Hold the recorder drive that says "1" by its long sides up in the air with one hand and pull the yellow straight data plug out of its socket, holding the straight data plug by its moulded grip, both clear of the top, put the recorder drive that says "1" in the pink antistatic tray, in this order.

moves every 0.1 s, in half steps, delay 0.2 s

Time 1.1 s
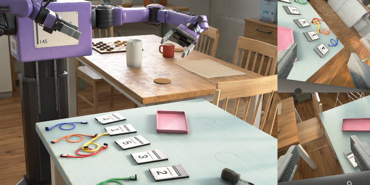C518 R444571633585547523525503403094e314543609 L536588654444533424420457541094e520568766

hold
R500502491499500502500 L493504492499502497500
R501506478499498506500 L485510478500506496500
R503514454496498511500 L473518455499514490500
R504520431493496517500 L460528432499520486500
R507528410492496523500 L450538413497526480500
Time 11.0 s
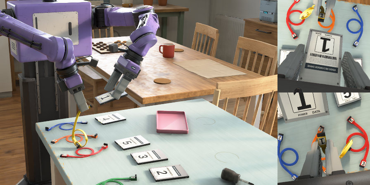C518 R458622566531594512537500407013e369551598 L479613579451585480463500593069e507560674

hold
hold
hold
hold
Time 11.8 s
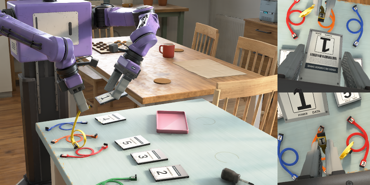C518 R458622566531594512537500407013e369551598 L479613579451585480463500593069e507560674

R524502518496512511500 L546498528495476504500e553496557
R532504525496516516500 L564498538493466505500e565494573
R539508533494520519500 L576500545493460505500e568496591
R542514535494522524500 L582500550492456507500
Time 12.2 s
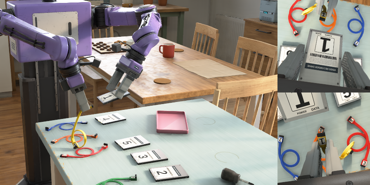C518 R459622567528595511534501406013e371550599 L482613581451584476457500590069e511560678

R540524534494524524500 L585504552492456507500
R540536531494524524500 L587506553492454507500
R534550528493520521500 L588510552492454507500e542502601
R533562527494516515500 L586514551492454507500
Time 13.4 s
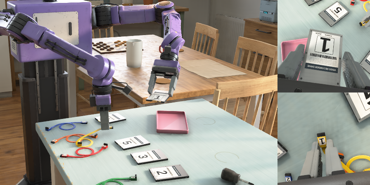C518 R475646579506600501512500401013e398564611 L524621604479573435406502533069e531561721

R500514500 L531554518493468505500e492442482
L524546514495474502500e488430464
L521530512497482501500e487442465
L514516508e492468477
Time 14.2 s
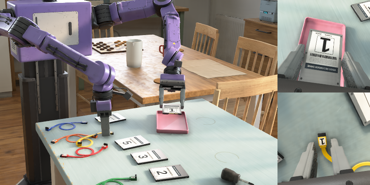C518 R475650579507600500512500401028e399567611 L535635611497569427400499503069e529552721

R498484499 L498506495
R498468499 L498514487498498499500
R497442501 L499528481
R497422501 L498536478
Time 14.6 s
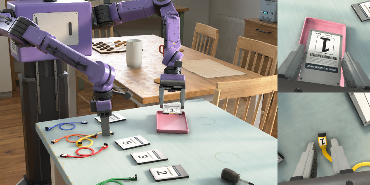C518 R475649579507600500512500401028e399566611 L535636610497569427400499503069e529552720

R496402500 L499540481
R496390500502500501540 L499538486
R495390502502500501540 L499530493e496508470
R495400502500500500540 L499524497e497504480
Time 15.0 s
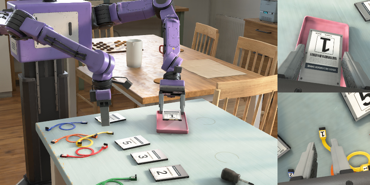C518 R474638579507600500512499401028e396559610 L534641607498568427400499502069e529554715

R495422502500500500526 L501516498e498502487
R496444500 L500514500e499506493
R497466501 L500510500e501508498
Le499502497
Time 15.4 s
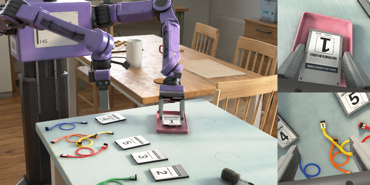C518 R474621579507600500511499401094e394549610 L534646606498568427400499502069e528555711

hold
hold
hold
hold
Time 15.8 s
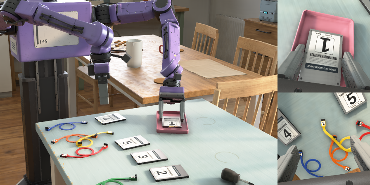C518 R473617579507600500512500401094e393547610 L534647606498568427400499502069e528556711

hold
hold
L500500500500500500510
L500500500500500500508
hold
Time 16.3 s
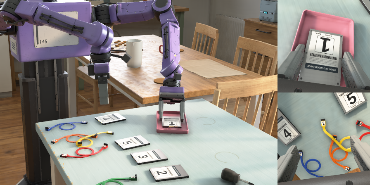C518 R473617579507600500512500401094e393547610 L534647606498568427400499502069e528556710

hold
L497492501
L499480502
L500460509
L501442519
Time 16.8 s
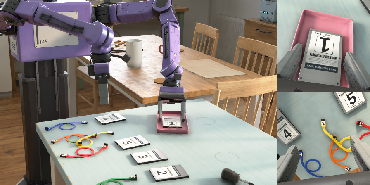C518 R473617579507600500512500401094e393547611 L534647606498568427400499502077e528555710

L500424532
L500414548
L501412556500500500517
L501420560
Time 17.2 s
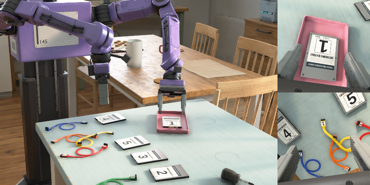C518 R473617579507600500512500401094e393547611 L535638609498568427400499502077e528549714

L500436553
L500452541
L500470528
L501484514
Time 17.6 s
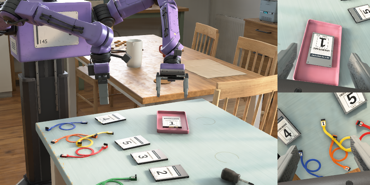C518 R473617579507600500512500401094e393547610 L535625618498568427400500502094e525539726

L499494506
hold
hold
hold
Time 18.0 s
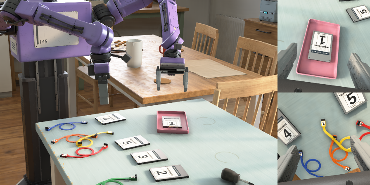C518 R473617579507600500512500401094e393547611 L535621621498568427400499502094e524536730

hold
hold
hold
hold
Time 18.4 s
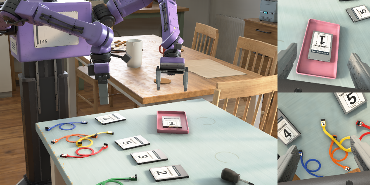C518 R473617579507600500512500401094e393547610 L535621621498568427400499502094e524536730

hold
hold
hold
hold
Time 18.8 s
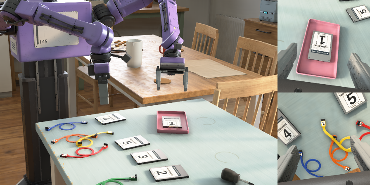C518 R473617579507600500512500401094e393547610 L535621621498568427400499502094e524536730

done
